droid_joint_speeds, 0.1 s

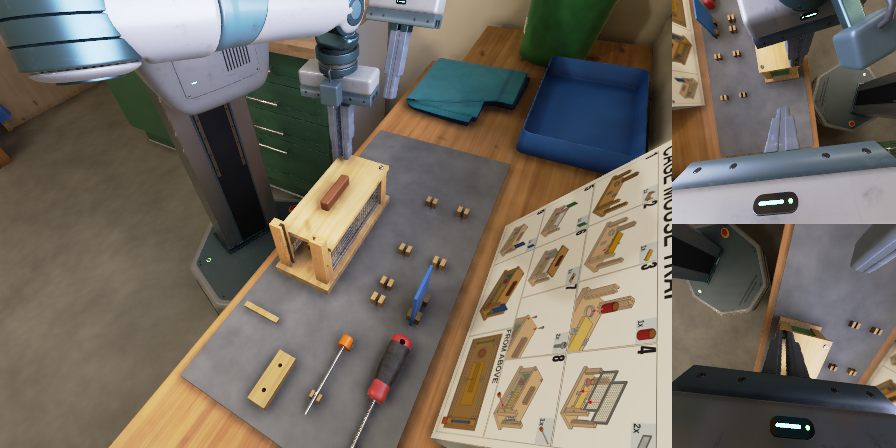R joints 108 5 -101 111 -76 75 165, 444 83 924, 0 0 -100, 88 47 0, 8. L joints 117 63 -101 137 -74 71 4, 437 214 995, 12 -32 -94, -93 -36 0, 0. Torso joints 618. Base. Camera 904 -269 1362, -55 38 -75, 63 78 -7

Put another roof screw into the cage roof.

[0.00, 0.00, 0.00, 0.00, 0.00, 0.00, 0.00, 1.00, 0.00, 0.00, 0.00, 0.00, 0.00, 0.00, 0.00, 1.00, 0.000, 0.000, 0.000, 0.00]
